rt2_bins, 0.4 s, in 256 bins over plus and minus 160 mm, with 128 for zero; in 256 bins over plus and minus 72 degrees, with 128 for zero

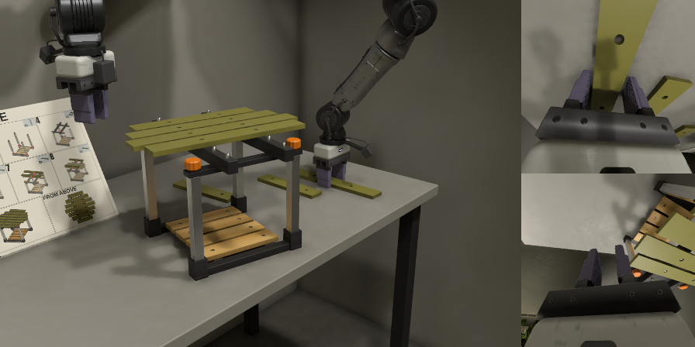R 531 10 1061, 1 0 -100, -95 -30 -1, 24. L -142 54 754, 0 0 -100, 100 -2 0, 52. Base. Camera 1087 901 1317, -70 -63 -35, -66 75 -1

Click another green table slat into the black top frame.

0 128 128 128 128 128 128 189 128 128 128 128 128 128 168 128 128 128
